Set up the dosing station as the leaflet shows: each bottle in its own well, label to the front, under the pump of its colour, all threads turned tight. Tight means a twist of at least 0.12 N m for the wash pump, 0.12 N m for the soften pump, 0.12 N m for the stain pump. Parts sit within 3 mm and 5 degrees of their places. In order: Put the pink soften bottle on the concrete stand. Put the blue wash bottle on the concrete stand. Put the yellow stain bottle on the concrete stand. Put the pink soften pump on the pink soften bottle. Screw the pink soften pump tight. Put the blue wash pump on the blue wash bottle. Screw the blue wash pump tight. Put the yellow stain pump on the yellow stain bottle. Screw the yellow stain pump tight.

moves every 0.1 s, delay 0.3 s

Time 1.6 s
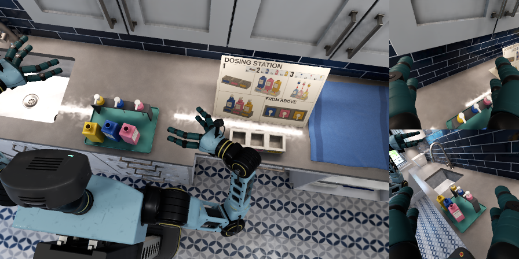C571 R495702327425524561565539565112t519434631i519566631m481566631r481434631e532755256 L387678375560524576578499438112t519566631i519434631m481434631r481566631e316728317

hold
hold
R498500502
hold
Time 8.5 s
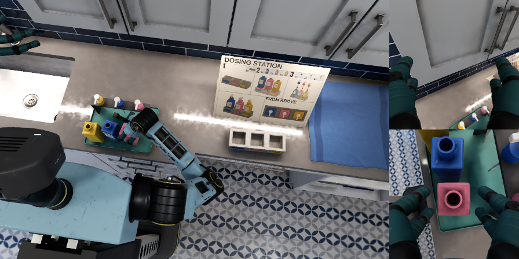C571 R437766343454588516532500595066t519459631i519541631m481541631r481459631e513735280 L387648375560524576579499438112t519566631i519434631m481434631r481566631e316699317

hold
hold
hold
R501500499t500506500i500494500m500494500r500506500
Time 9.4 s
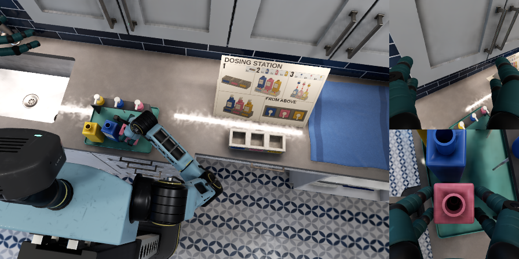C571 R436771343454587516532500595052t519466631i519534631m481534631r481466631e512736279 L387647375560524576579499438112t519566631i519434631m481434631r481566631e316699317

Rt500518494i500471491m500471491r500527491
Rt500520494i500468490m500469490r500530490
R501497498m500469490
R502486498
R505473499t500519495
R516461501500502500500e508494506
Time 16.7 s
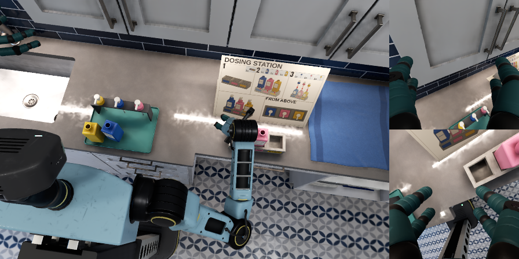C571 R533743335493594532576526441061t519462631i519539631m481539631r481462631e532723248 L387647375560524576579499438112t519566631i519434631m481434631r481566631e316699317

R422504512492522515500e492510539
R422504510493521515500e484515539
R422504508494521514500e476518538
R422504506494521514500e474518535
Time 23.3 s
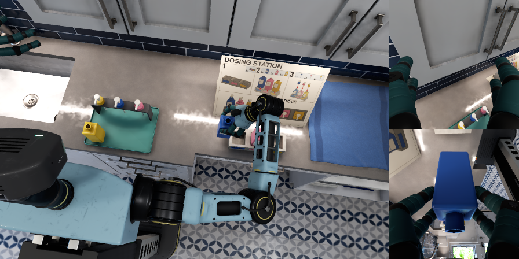C571 R541746341452587506488500401048t519469631i519533631m481532631r481468631e547706264 L387647375560524576578499438112t519566631i519434631m481434631r481566631e316699317

hold
hold
hold
hold
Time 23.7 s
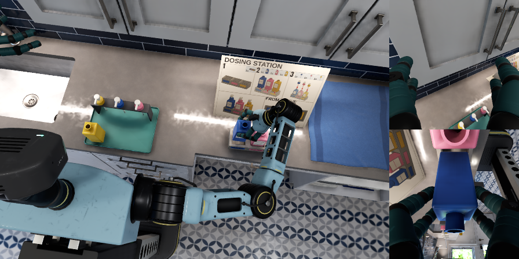C571 R552754340452587506488500401048t519469631i519533631m481532631r481468631e546707267 L387647375560524576579499438112t519566631i519434631m481434631r481566631e316699317

hold
hold
hold
hold
hold
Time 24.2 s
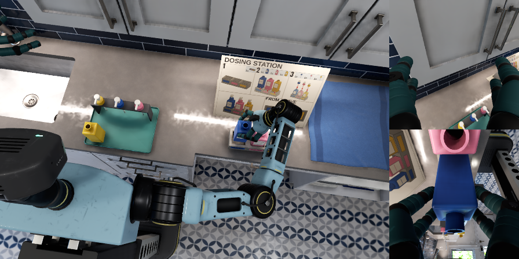C571 R553755340453588506488500401048t519469631i519533631m481532631r481468631e546707267 L387647375560524576579499438112t519566631i519434631m481434631r481566631e316699317

R498502498500499500500
R498505498
R498511498
R499516498
R499519498
R499520499
R499521499
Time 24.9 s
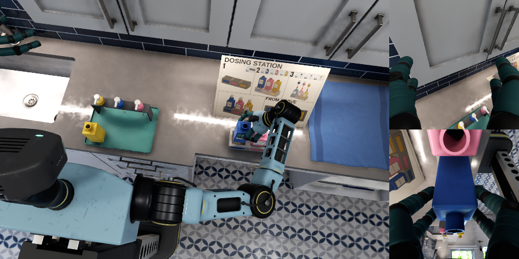C571 R552757339453588505489500401048t519469631i519533631m481532631r481468631e546708267 L387647375560524576579499438112t519566631i519434631m481434631r481566631e316699317

R499520499
R500518499
R499514499
R499509499
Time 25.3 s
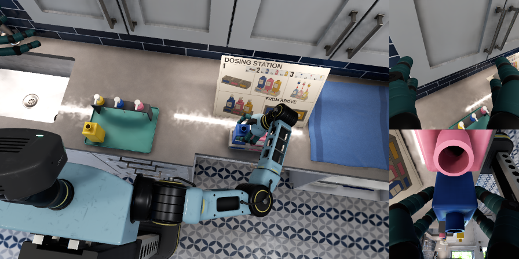C571 R552764339452588505489500401048t519469631i519533631m481532631r481468631e545709268 L387647375560524576579499438112t519566631i519434631m481434631r481566631e316699317

R499503499
hold
hold
hold
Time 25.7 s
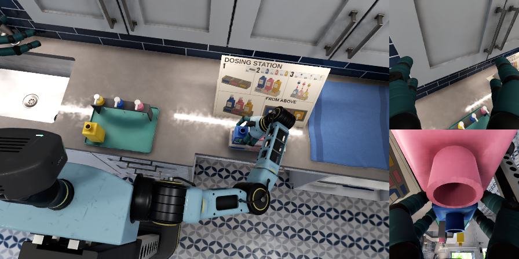C571 R552769340452588505489500401048t519469631i519533631m481532631r481468631e543711269 L387647375560524576579499438112t519566631i519434631m481434631r481566631e316699317

Rt500510498i500484497m500484497r500515497
Rt500499500i500499500m500501500r500501500
Rt500498500i500502500m500502500r500498500
Rt500496500i500504500m500504500r500496500
Rt500495500i500505500m500505500r500495500
Rt500495500i500505500r500495500
Ri500502500r500497500
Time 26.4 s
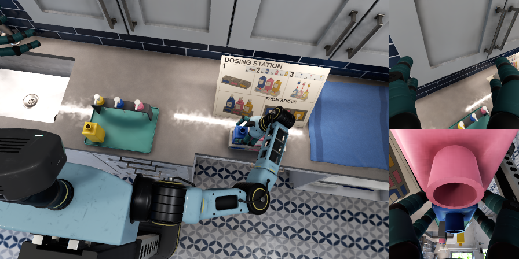C571 R552769339453588505489500401052t519467631i519535631m481535631r481466631e543711269 L387647374560524576579499438112t519566631i519434631m481434631r481566631e316699317

Rm500501500
R501491498
R505477498
R507465498500499499500
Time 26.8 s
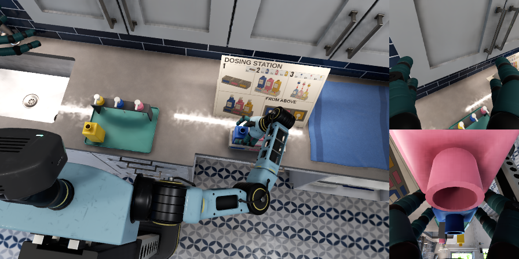C571 R552770339453588505489500401061t519462631i519539631m481539631r481462631e543711269 L387647375560524576579499438112t519566631i519434631m481434631r481566631e316699317

R505461499e506489498
R493461500499500497500
R476461501499500495500
R456464503498500492500
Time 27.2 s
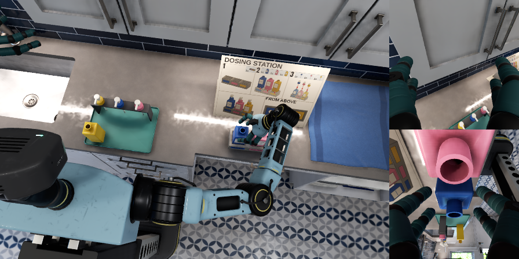C571 R554762339453588505489500401062t519461631i519539631m481539631r481462631e545708268 L387647375560524576579499438112t519566631i519434631m481434631r481566631e316699317

R438469504498499491500e501499495
R427477505497499491500e498504503
R421485506497499491500
R419492507497500492500e496505522
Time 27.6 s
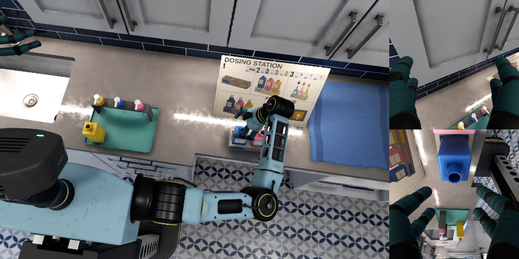C571 R545749340461592504489499401062t519461631i519539631m481539631r481462631e547705265 L387647374560524576579499438112t519566631i519434631m481434631r481566631e316699317

R418498507498500493500
R418501508498500493500e487513538
R418502508498499494500e481514546
R418502509497499494500e479507554
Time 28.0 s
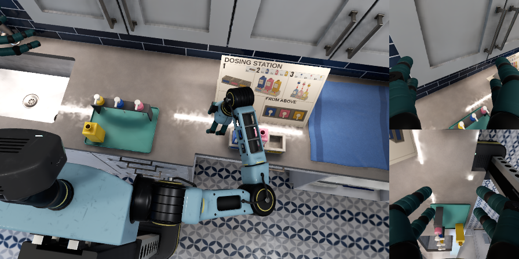C571 R519744343473596500490497401062t519461631i519539631m481539631r481462631e546706268 L387647375560524576579499438112t519566631i519434631m481434631r481566631e316698317

R418503510497499494500e473504559
R419503511496500494500e468497564
R419503512496500494500e461494565
R420501514496499494500e455485566
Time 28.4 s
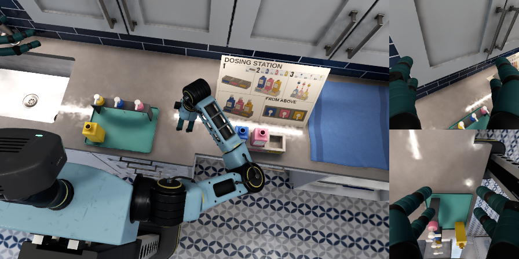C571 R487746347482598495490494401062t519461631i519539631m481539631r481462631e539711288 L387647375560524576579499438112t519566631i519434631m481434631r481566631e316698317

R421499517495499494500e445482563
R423496521494499495500e437476559
R424493524493500496500e428476551
R426491527492500496500e422470543
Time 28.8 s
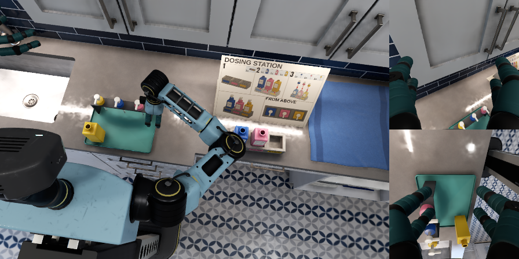C571 R463747351489599490489489401062t519461631i519539631m481539631r481462631e528709305 L387647375560524576579499438112t519566631i519434631m481434631r481566631e316698317

R428491528491500497500e414469533
R436494523493500497500
R448501512495500498500
R465504503
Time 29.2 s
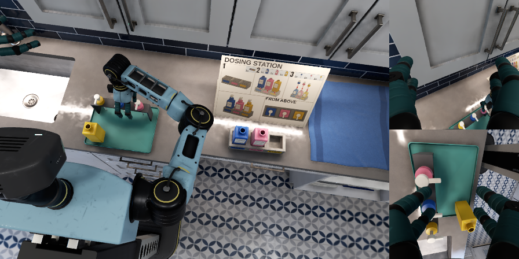C571 R436745360495598479489479403062t519461631i519539631m481539631r481462631e504701325 L387648375560524576579499438112t519566631i519434631m481434631r481566631e315698317

R483504499500500500500
hold
R501500499501500501500
hold
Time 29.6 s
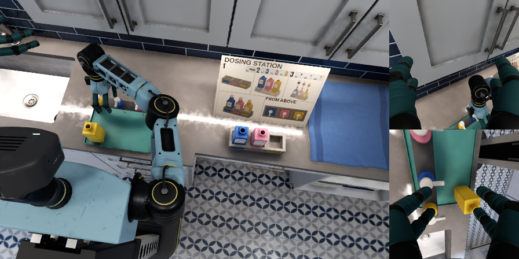C571 R418745365498596472489472405062t519461631i519539631m481539631r481462631e478693329 L386648375560524576579499438112t519566631i519434631m481434631r481566631e315698317

hold
R494497495500513498500t500497500i500503500m500503500r500497500
R488494489500527495500
R482497483499542493500i500502500
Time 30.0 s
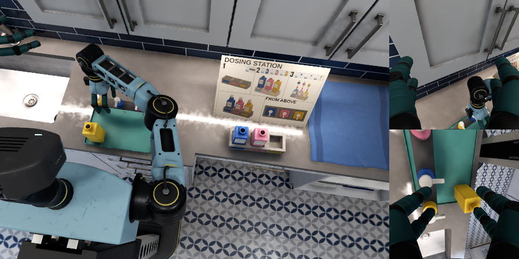C571 R418745365497596473489472405062t519461631i519539631m481539631r481462631e478693329 L387647375560524576579499438112t519566631i519434631m481434631r481566631e315698317

R479502479498551492500
R477510477496556492500
R476516476494558492500
R475521476492558492500e493523490
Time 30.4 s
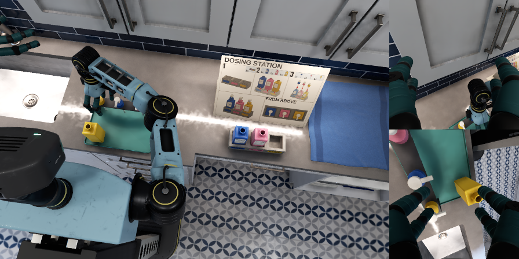C571 R412744361493596474448474418067t519459631i519541631m481541631r481459631e478695329 L387648375560524576579499438112t519566631i519434631m481434631r481566631e315698317

R475525476491557492500e492525488
R477531478491550494500
R481535480493540495500
R488539485496524497500
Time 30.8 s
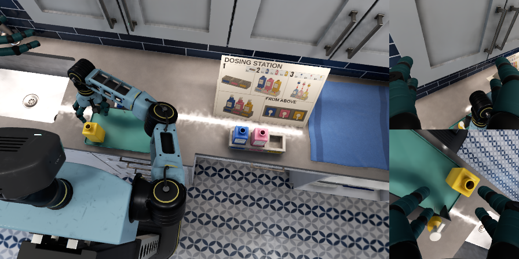C571 R404750354486596474409477466067t519458631i519541631m481541631r481459631e477700327 L387647375560524576579499438112t519566631i519434631m481434631r481566631e315698317

R493539490498511499500
R497533494
R499525495
R500514497
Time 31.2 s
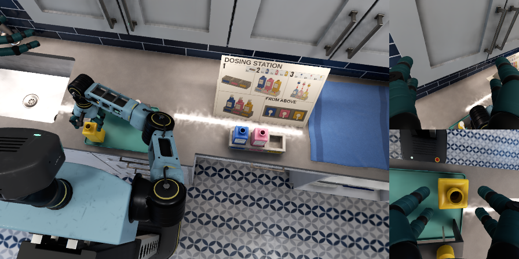C571 R397765348480595474402483511067t519458631i519541631m481541631r481459631e474710322 L387647375560524576579499438112t519566631i519434631m481434631r481566631e315698317

R501506498
hold
hold
hold
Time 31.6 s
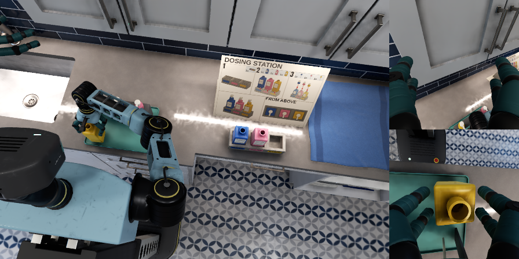C571 R397771347480594474402482511067t519458631i519541631m481541631r481459631e472712320 L387648375560524576579499438112t519566631i519434631m481434631r481566631e315698317

hold
hold
R502499498
hold
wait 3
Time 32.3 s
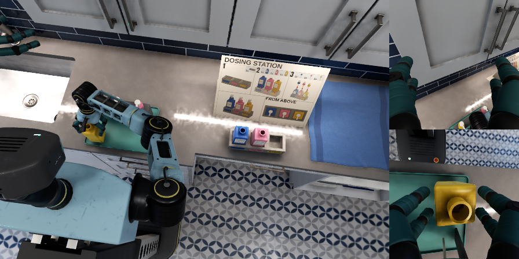C571 R397771347480594474402482511067t519458631i519541631m481541631r481459631e473712320 L387648375560524576579499438112t519566631i519434631m481434631r481566631e315698317

Rt500513500i500488500m500488500r500512500
hold
Rt500512500i500488500m500488500r500512500
Rt500500501i500499500m500495500r500501500
Rt500507499i500487498m500488498r500512498
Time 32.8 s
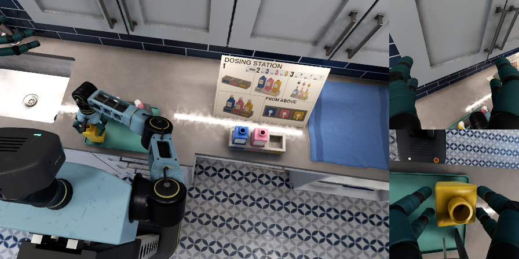C571 R397771347480594474402482511052t519467631i519535631m481534631r481465631e473712320 L387648375560524576579499438112t519566631i519434631m481434631r481566631e315698317

R501500499t500515496i500476494m500477494r500523494
Rt500521494i500468490m500470490r500532490
hold
R502493499
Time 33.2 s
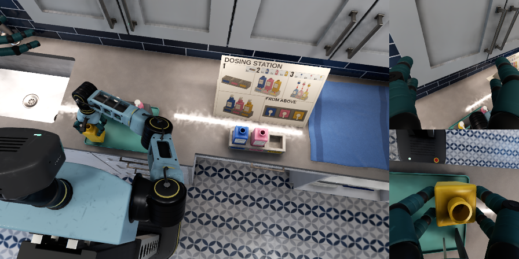C571 R397772347480595474402482511049t519468631i519534631m481532631r481467631e473712320 L387647375560524576579499438112t519566631i519434631m481434631r481566631e315698317

R504482499
R515472500
R533467501500498500500
R552468502500496500500
R566470503500494500500
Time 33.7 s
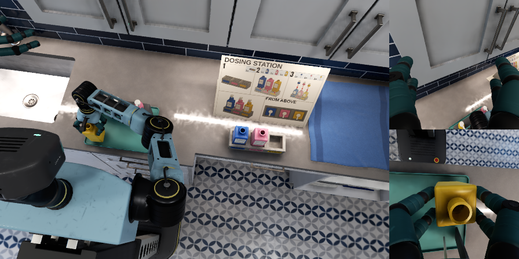C571 R398768347480595475402482511049t519469631i519533631m481532631r481467631e476711321 L387648375560524576579499438112t519566631i519434631m481434631r481566631e315698317

R574473503499493500500
R577475503499493499500
R577477502499492499500e555493489
R577478501499492499500
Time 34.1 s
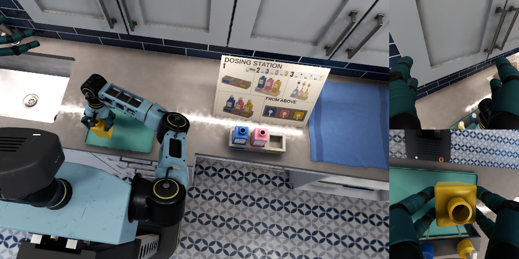C571 R412758348480595475402481508049t519469631i519533631m481532631r481467631e489710322 L387648375560524576578499438112t519566631i519434631m481434631r481566631e316698317

R578479499499491499500
R579479498498491499500e554476482
R579480496498491499500e552473479
R579480495499490499500e550467477
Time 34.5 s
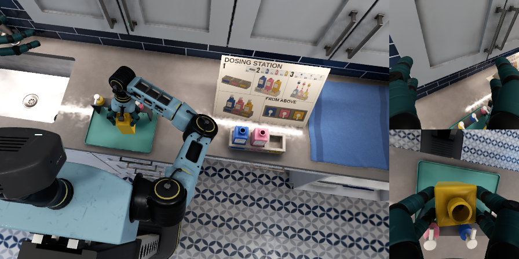C571 R442749349483595473402481498049t519469631i519533631m481532631r481467631e515707317 L387647375560524576578499438112t519566631i519434631m481434631r481566631e316699317

R579480493499489499500e545470473
R578480491499488499500e539474470
R578481490499488499500e534478467
R578482489499487499500
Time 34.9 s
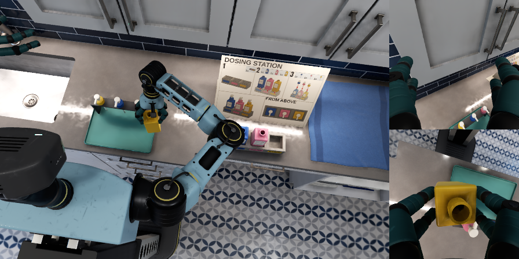C571 R470742348486595471402482487049t519469631i519533631m481532631r481467631e533696308 L387647375560524576578499438112t519566631i519434631m481434631r481566631e315699317

R578483488499487499500
R578484487499486499500
R578485487499485499500
R578485487499484499500
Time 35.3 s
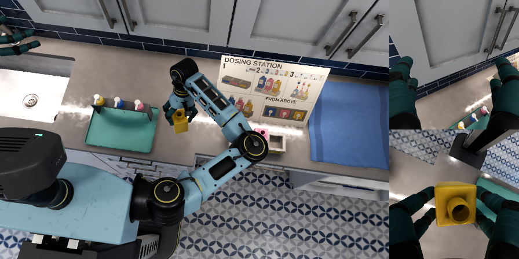C571 R497736344491595469405482473049t519469631i519533631m481532631r481467631e545689296 L387647375560524576578499438112t519566631i519434631m481434631r481566631e316698317

R578486488499483499500
R578488488500483499500
R579490488500482499500
R579491488500481498500
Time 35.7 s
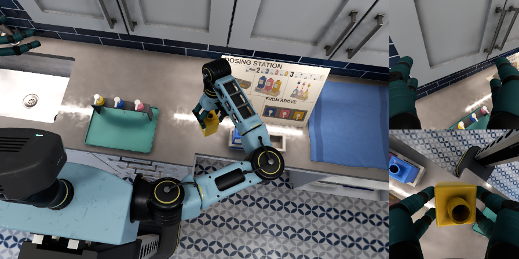C571 R521731340496594467411482459049t519469631i519533631m481532631r481467631e549685287 L387647375560524576578499438112t519566631i519434631m481434631r481566631e316698317

R579493489500480498500
R579496490500479498500
R579502490500477498500
R578508491500474498500
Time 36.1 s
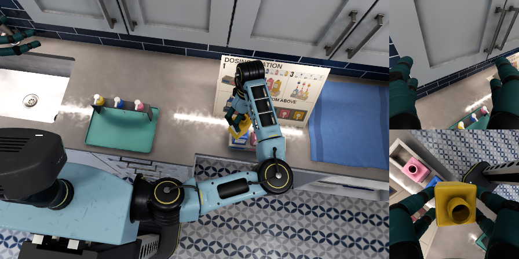C571 R548728337503594467421482441049t519469631i519533631m481532631r481467631e552681278 L387647374560524576578499438112t519566631i519434631m481434631r481566631e316698317

R570517493500472498500
R558525496501471499500
R539537499501470499500
R520548503501469499500
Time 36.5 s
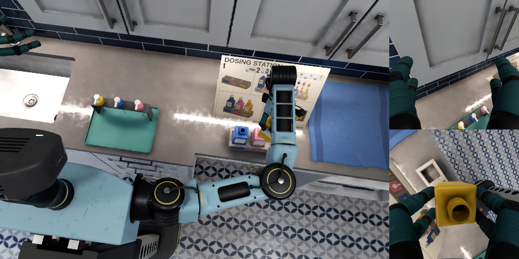C571 R579729333513594469443482420049t519469631i519533631m481532631r481467631e553680276 L387647374560524576579499438112t519566631i519434631m481434631r481566631e316698317

R504553504501473499500
R497549503501480499500
R495536501501489500500
R496520500501495500500
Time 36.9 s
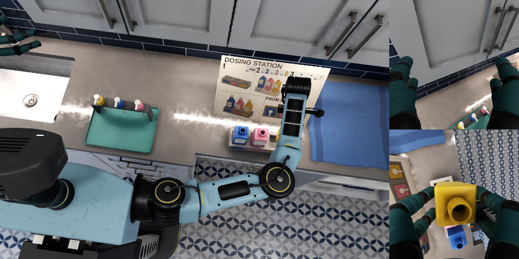C571 R592740334521595475470482406049t519469631i519533631m481532631r481467631e553682276 L388647374560524576579499438112t519566631i519434631m481434631r481566631e316698317

R498507500501498500500
hold
R499499499
hold
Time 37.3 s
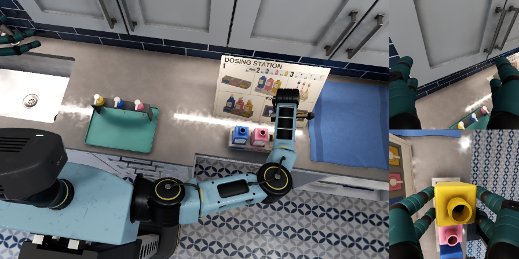C571 R592754335525595479488482402048t519469631i519533631m481532631r481467631e552685276 L387647375560524576579499438112t519566631i519434631m481434631r481566631e315698317

hold
hold
R497499499
hold
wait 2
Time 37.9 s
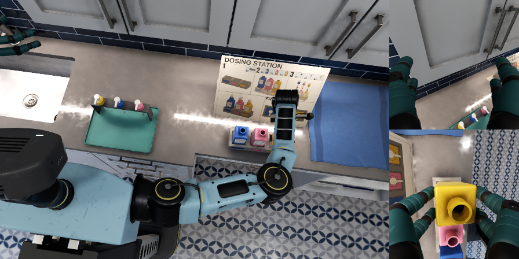C571 R592755335525595480488483402048t519469631i519533631m481532631r481467631e552685276 L387647375560524576579499438112t519566631i519434631m481434631r481566631e315698317

R498501498
R497505498
R497513499
R498520499
R499526499
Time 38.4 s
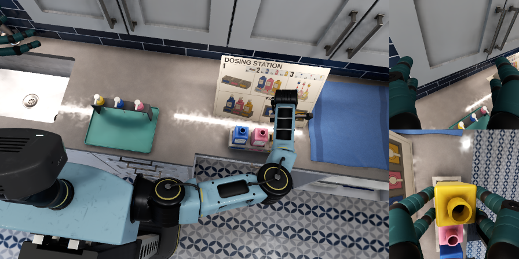C571 R591755335525595480488483402048t519469631i519533631m481532631r481467631e552685275 L387647375560524576579499438112t519566631i519434631m481434631r481566631e315698317

R499527499
R499525499
R499520499
R499512499
